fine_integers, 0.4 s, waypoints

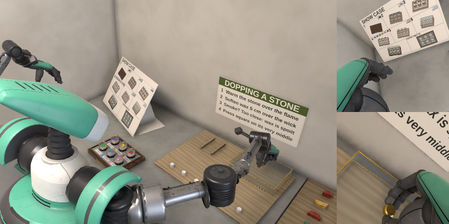R 720 -394 66, 0 0 -100, 99 -14 0, 15, tips 15 31 124, 24 62 125, 6 61 126, -10 40 63, -21 39 57. L 331 462 325, 0 0 -100, -100 0 0, 96, tips 15 12 123, 21 -106 124, 4 -106 125, -13 -107 122, -28 -104 102. Base. Camera -309 -637 932, 69 49 -53, 59 -81 1
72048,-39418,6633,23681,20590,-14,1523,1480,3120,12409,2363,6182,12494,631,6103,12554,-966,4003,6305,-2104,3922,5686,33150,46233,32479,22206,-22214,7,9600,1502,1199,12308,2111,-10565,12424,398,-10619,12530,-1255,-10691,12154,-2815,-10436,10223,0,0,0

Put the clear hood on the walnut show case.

71781,-38846,10704,23684,20588,-13,78,1547,4215,12103,2290,5763,12359,636,5524,12356,-963,4002,5917,-2072,3962,5358,33141,46264,32472,22205,-22215,18,9600,1501,1199,12309,2111,-10565,12424,398,-10619,12530,-1256,-10691,12154,-2816,-10436,10223,3,-6,-1
